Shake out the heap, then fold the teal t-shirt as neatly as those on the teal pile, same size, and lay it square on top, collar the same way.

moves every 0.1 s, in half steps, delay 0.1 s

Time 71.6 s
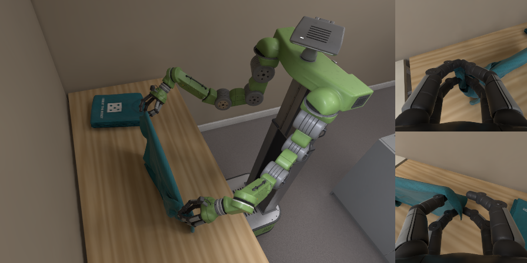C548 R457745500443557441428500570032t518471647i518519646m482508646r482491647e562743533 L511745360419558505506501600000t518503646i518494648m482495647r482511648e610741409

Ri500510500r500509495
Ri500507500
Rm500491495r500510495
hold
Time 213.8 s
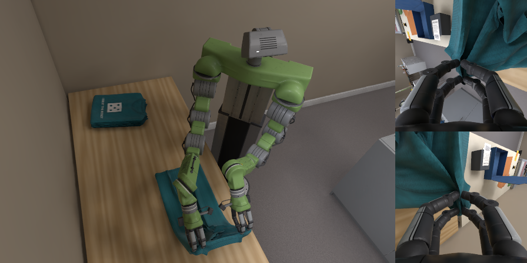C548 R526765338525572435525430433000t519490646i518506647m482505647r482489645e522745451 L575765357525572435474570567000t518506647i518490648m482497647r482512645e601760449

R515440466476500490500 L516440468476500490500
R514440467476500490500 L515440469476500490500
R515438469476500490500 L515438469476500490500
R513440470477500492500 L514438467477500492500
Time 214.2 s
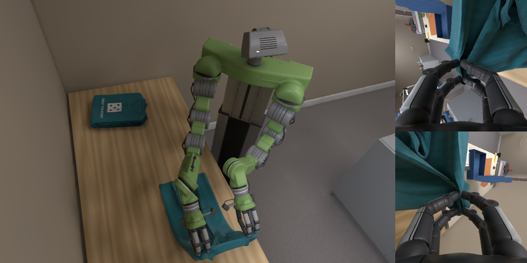C548 R529752330530559425521419445000t519490646i518506647m482505647r482489645e522743449 L578752349530559425479581555000t518506647i518490648m482497647r482512645e599759446

R513436470480500493500 L516440468480500493500
R515438469482502492500 L515438469480500493500
R515438469482502492500 L515438469480500493500
R513442470482500492500 L514442472482500492500
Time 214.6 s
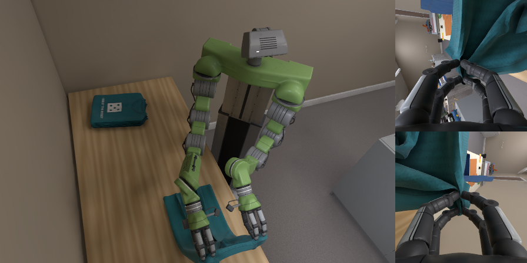C548 R532739322532546417516411457000t519491646i518506647m482505647r482489645e522739446 L581739341532546417483589543000t518506647i518490648m482497647r482512645e598757443

R511446475483500494500 L513448474483500494500
R508458482485500494500 L510458481485500494500
R507468487489500497500 L507468487491500496500
R502482496 L502482495
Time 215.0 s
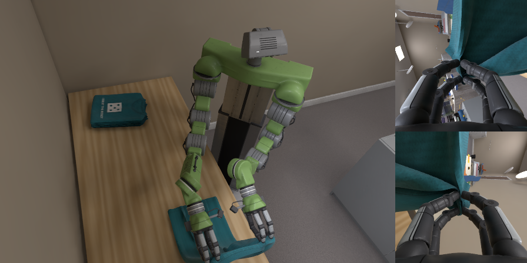C548 R534729317534536413512407466000t519491646i518506647m482505647r482489645e523735443 L583729336534536413487593533000t518506647i518490648m482497647r482512645e597755440

Re499494498 L500492500497500499500e496506493
hold
hold
hold
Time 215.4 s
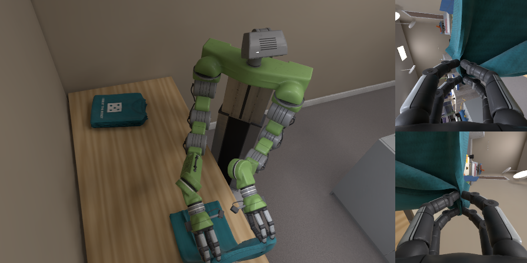C548 R534728316534535412512406468000t519491646i518506647m482505647r482489645e523734443 L583728335534534413488594532000t518506647i518490648m482497647r482512645e596756438

hold
hold
hold
hold
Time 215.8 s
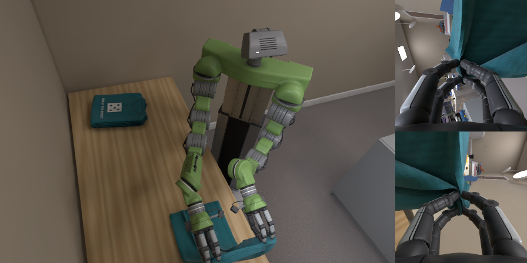C548 R534728316534535412512406468000t519491646i518506647m482505647r482489645e523734443 L583728335534534413488594532000t518506647i518490648m482497647r482512645e596756438

hold
hold
hold
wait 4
B499499500
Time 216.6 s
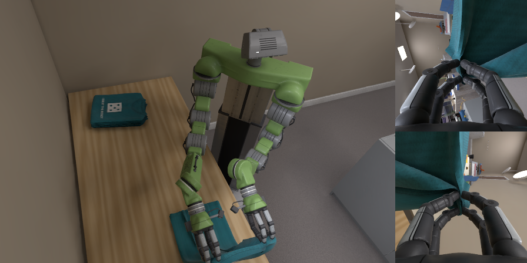C548 R534728316534535412512406468000t519491646i518506647m482505647r482489645e523734443 L583728335534534413488594532000t518506647i518490648m482497647r482512645e596756438

B493493500
L500498504 B483483500
B473473500
B471470500
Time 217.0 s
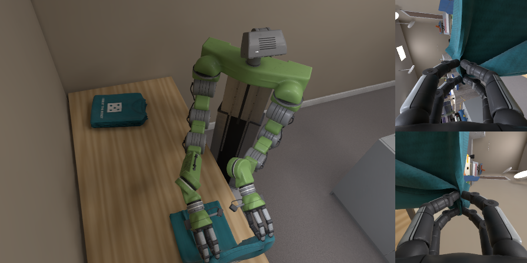C548 R533729320534535413513406467000t519491646i518506647m482505647r482489645e521734447 L582729339534535413487594533000t518506647i518490648m482497647r482512645e595756442

R494490517 B476475500
B487487499
hold
hold
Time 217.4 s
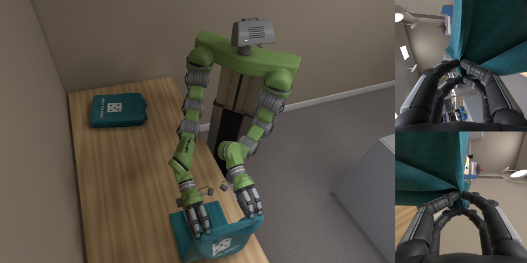C548 R526726336534533412512406469000t519491646i518506647m482505647r482489645e516734459 L575726355534533412488594531000t518506647i518490648m482497647r482512645e589756455

hold
hold
hold
hold
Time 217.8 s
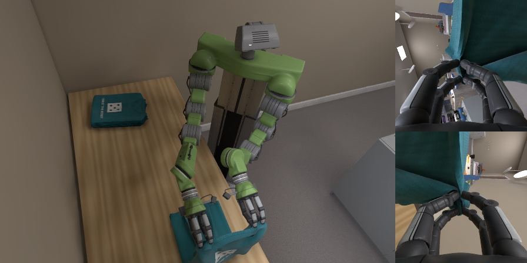C548 R528729331534535413512406467000t519491646i518506647m482505647r482489645e516734459 L578729349534535413487594533000t518506647i518490648m482497647r482512645e590756454

hold
hold
hold
hold
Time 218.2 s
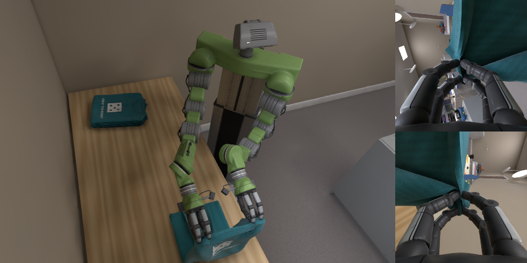C548 R527728333534535412512406468000t519491646i518506647m482505647r482489645e516734459 L576728352534534413488594532000t518506647i518490648m482497647r482512645e589756455

hold
hold
hold
R500498504
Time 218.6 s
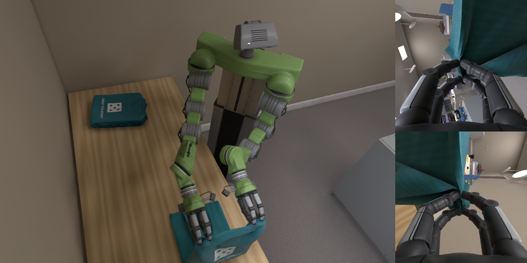C548 R528728332534535412512406468000t519491646i518506647m482505647r482489645e516734459 L577728351534534413488594532000t518506647i518490648m482497647r482512645e590756455

hold
hold
R500506500 L500508500
R501516497 L501518497
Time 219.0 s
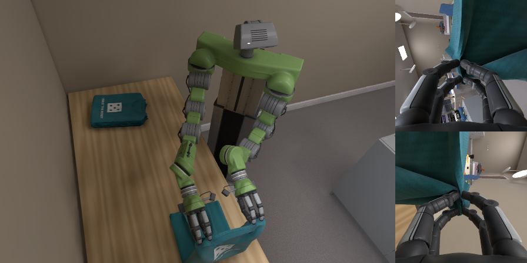C548 R528728332534535412512406468000t519491646i518506647m482505647r482489645e516734459 L577728351534534413488594532000t518506647i518490648m482497647r482512645e589756455

R502532495 L501532493
R502544492 L501544490
R502554492 L501554490
R502556495 L501556493
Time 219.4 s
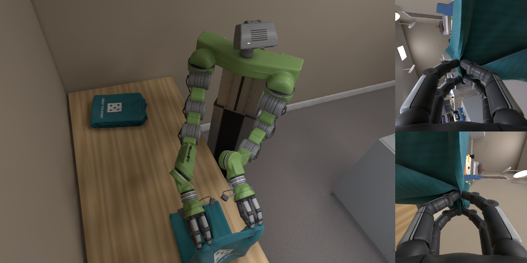C548 R528736330534535412512406468000t519491646i518506647m482505647r482489645e516736459 L577736349534535413488594532000t518506647i518490648m482497647r482512645e591758456

R500554500 L499554498
R497550506500500500500 L498550505
R494548515501500502500 L494546515501500502500
R492548523 L492546523
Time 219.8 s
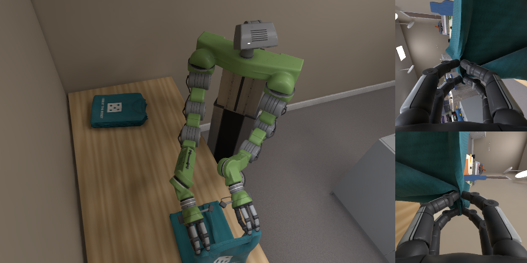C548 R528747330534535413512406467000t519491646i518506647m482505647r482489645e517741460 L577747349534535413487594532000t518506647i518490648m482497647r482512645e593763458

R490542531503500501500 L489544529503500501500
R487542537 L486544536
R482540542 L484542541503500501500
R481542548503498501500 L483542547503500501500
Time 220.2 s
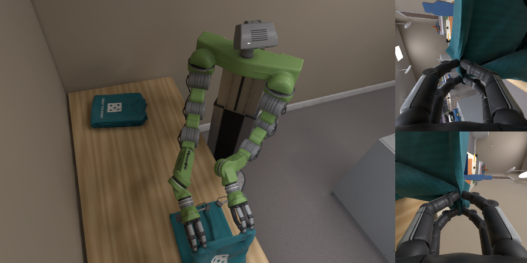C548 R526757336533537413513407466000t519491646i518506647m482505647r482489645e516748465 L574757355534536413487593534000t518506647i518490648m482497647r482512645e595767464

R480540550 L480540550503500501500
R479540553503500501500 L478538551503500501500
R479540556 L479540553
R479538556 L480538555503500501500
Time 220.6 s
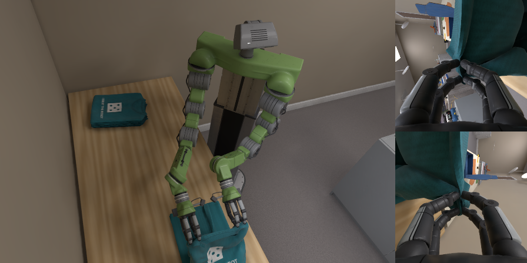C548 R522765346533539414514408464000t519491646i518506647m482505647r482489645e515757473 L570765365533538414486592536000t518506647i518490648m482497647r482512645e597771471

R478540554503500501500 L479540553
R479538553 L480540550503498501500
R480540550503500501500 L482542549503498501500
R483542547 L483540547503500501500
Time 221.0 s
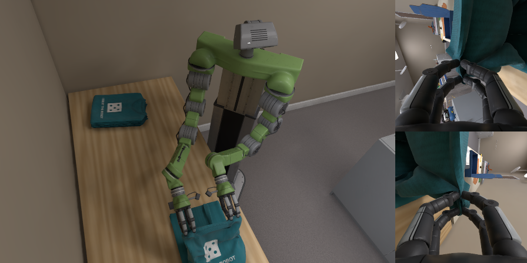C548 R517774357533540414514408463000t519491646i518506647m482505647r482489645e514765483 L566774375533540415486592537000t518506647i518490648m482497647r482512645e599774477

R483542544501498502500 L483542544503500501500
R483542544503498501500 L485540543
R485542543 L485542543503500501500
R485540543 L486542540
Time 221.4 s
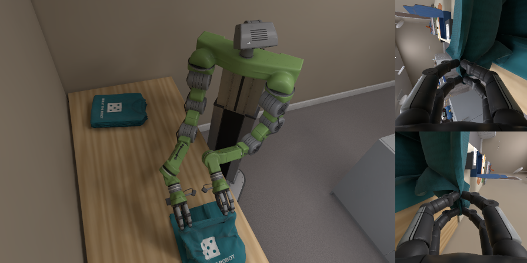C548 R514783366533541415515409461000t519491646i518506647m482505647r482489645e514771491 L562783384533541415486591538000t518506647i518490648m482497647r482512645e602776481

R485542543501500502500 L486542540501500502500
R484542541503500501500 L485542543503500501500
R484542541 L485542543
R485542543 L486540540
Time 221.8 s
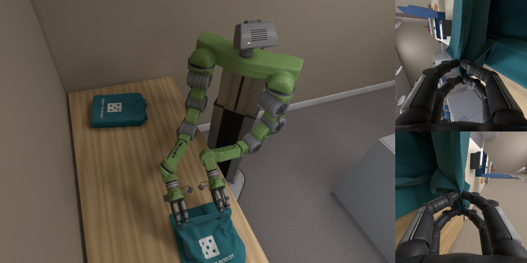C548 R510792375533543416515410460000t519491646i518506647m482505647r482489645e515775499 L559792393533543416485590540000t518506647i518490648m482497647r482512645e604778484

R485540543501500502500 L486542540501498502500
R485540543 L485542543504500502500
R485540543503500501500 L485542543
R485542543 L487542542
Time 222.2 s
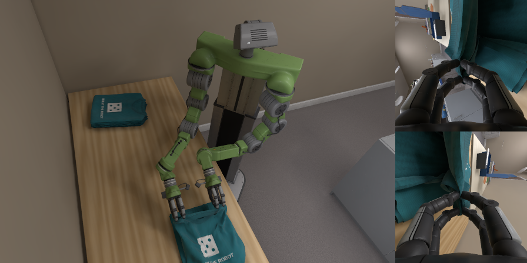C548 R507800384533544416516410459000t519491646i518506647m482505647r482489645e516779507 L556800401532544416484590541000t518506647i518490648m482497647r482512645e605779487

R486540540 L488538539
R487536537501500502500 L488536536503498501500
R490528531 L490530531
R492520523 L492520523
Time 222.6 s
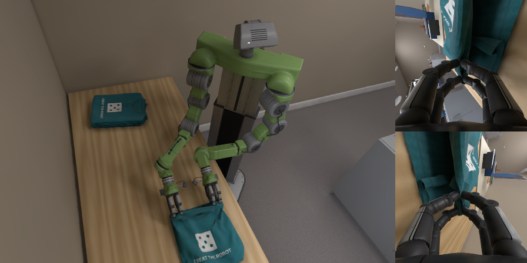C548 R504809392532545417517411458000t519491646i518506647m482505647r482489645e517782513 L553809409533545417484589542000t518506647i518490648m482497647r482512645e605780488

R496510514 L496510514
L500504504
hold
hold
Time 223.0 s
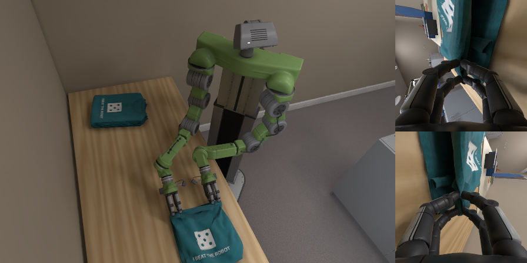C548 R503811394532545417517411458000t519491646i518506647m482505647r482489645e518782515 L552811411533545417484589542000t518506647i518490648m482497647r482512645e605781488

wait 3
R500500504 L500498504
R499500507 L500500509
R497502511 L498500513
R496502514 L495502516
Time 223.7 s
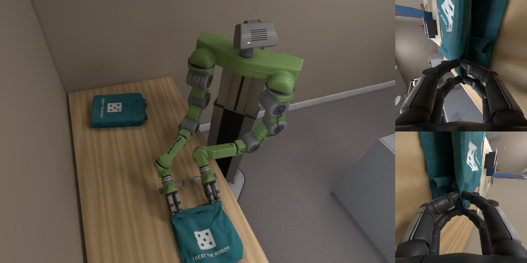C548 R503811394532545417517411458000t519491646i518506647m482505647r482489645e518783515 L552811412533545417484589542000t518506647i518490648m482497647r482512645e605781488

R495502516 L495502519
R495502516 L496502521
R494502515502500499500 L496502521
R496502514 L496502518
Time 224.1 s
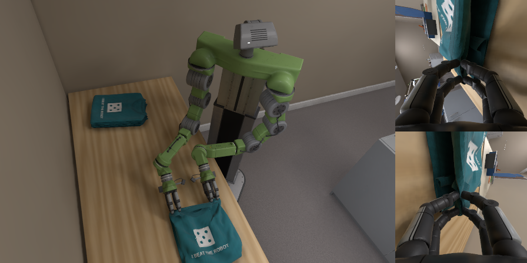C548 R502812397532545417517411458000t519491646i518506647m482505647r482489645e518783517 L551811415532545417484589542000t518506647i518490648m482497647r482512645e605781489

R497500511 L498502513
R498500508 L499500510
L499500507501500502500
hold
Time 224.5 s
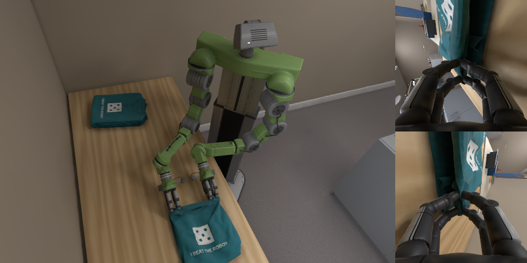C548 R501812399532546417516411457000t519491646i518506647m482505647r482489645e518783518 L550812418533545417484589542000t518506647i518490648m482497647r482512645e605781489

R501500502
hold
hold
hold
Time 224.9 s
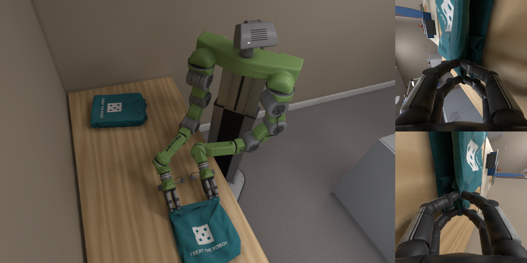C548 R501812399532546417516411457000t519491646i518506647m482505647r482489645e518783519 L550812418532546417483589543000t518506647i518490648m482497647r482512645e605781489

Ri500464475r500534480 Lt500473483i500539474m500533475r500466480
Rt500516491i500474484m500476484r500525487 Lt500482489i500529482m500523484r500475487
Rt500501498i500496495m500498495r500506497 Lt500500497i500507494m500501496r500493497
Rt500490501i500513499m500514499r500491501 Lt500514499i500491498m500485499r500508501
Rt500488501i500515500m500516500r500488502 Lt500516500i500487499m500483500r500511502
Rt500488501i500516501m500516501r500486502 Lt500515501i500486501m500483501r500512502
Rt500495501i500507501m500507501r500494501 Lt500505501i500493501m500492501r500506501
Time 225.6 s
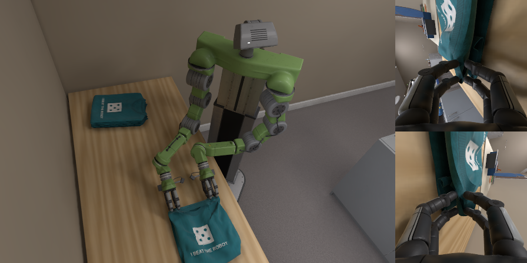C548 R501812399532546417516411457017t519483646i518515646m482515646r482484646e518783519 L550812418532546417483589543016t518517646i518485646m482486645r482516646e605781489

Rt500500501m500501500r500499500 L503498501500502500500m500498500r500501500
Rt500501500i500499500 Li500501500r500498500
Rt500506498i500491498m500492498r500509498 Lt500496498i500507498m500507498r500492498
Rt500509497i500486496m500487496r500514496 Lt500492497i500512496m500512496r500487496
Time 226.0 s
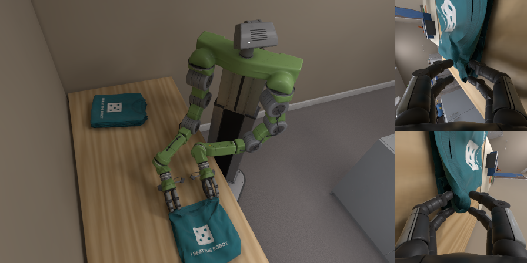C548 R501812399532546417516411457028t519478647i518522647m482522646r482478646e518783519 L550812418532546417484589543028t518522647i518478646m482478646r482521647e605781489

Rt500507498i500490497m500490497r500510497 Lt500494498i500509497m500509497r500491497
Ri500496499m500496499r500504499 Lt500498500i500503500m500503500r500497500
Rt500500501i500501501m500501501r500499501 Lm500499502r500501501
Rt500498501i500503502m500503502r500498502 Lt500501501i500498502m500498502r500503502
Rt500498501r500498502 Lt500501501i500498501m500498501
Ri500502501r500498501 Li500498501m500498501r500502501
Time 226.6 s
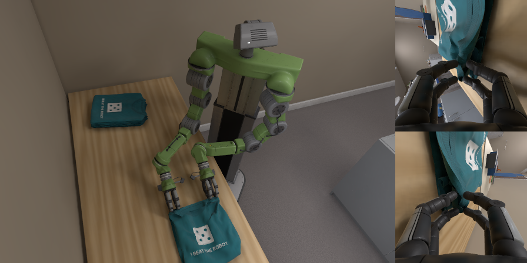C548 R501812399532546417516411457012t519485645i518513645m482513645r482487645e518783519 L550812418532546417484589543014t518516645i518486645m482486645r482513645e605781489

Rt500499501i500502501m500502501
Rr500498501 Lr500501501
Li500499501
R502498503 L499498503r500501500
R498496508 L498498508
R494492517501500502500 L496494518500498500500
R490486526502500503500 L493490529503498501500
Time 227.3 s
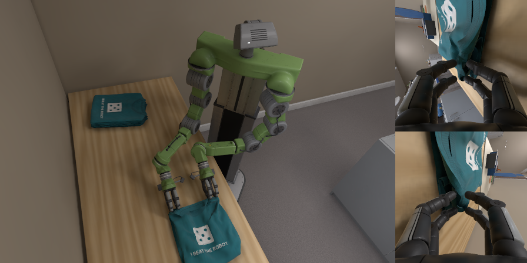C548 R501812400532546417516411457015t519483646i518515646m482515646r482485646e519783519 L550812419532546417483589543017t518517646i518484646m482484646r482515646e605781489

R486482536507500505500 L488484536506498503500
R483476539513500507500t500497500i500504501m500504501r500496500 L484476541515500506500t500503501i500496500m500496501r500505501
R488470539518500508500t500495500i500507501m500506501r500494500 L484470541520500507500t500504501i500495500m500494501r500506501
R491466526524500510500 L491468526524500510500
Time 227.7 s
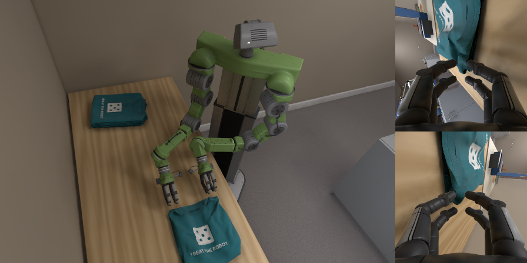C548 R497808408530552420519415451019t519482646i518516646m482517646r482483646e520782522 L547808427531552421481585549020t518519646i518482646m482483646r482517646e604780490

R499466510526500510500 L499466510526500510500
R502466499529500511500i500501500 L502466499529498511500m500499500
R502466496529500511500 L502466496527498512500
R504468495529500511500 L504468495526500510500
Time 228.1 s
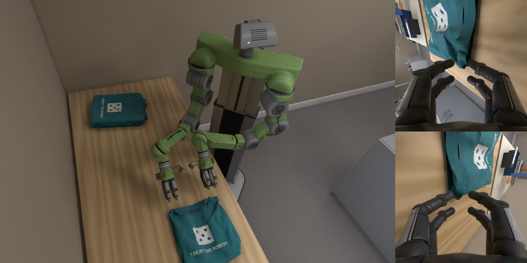C548 R497802410526568432525427436027t519479646i518521647m482521647r482479647e518779519 L546802429526569432475573564026t518521647i518479646m482479647r482521647e603777489

R507472492527500512500 L507472492526500510500
R508476486526500510500 L508476486526500510500
R510480481524500510500 L510482481524500510500
R510486481518500508500 L510486481518500508500
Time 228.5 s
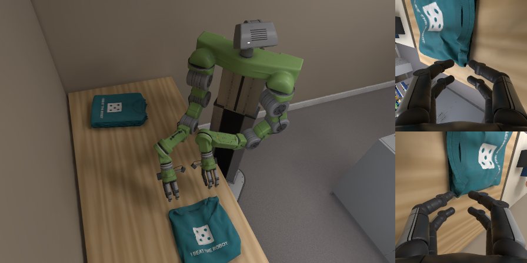C548 R497797408520582446529442424027t519479646i518521647m482521647r482479647e515773509 L547797427520582446470557576026t518521647i518479646m482479647r482521647e602773487

R509490483513498507500 L509490483512498505500
R505494493508500502500
R502494499503500501500 L502498499503500501500
hold
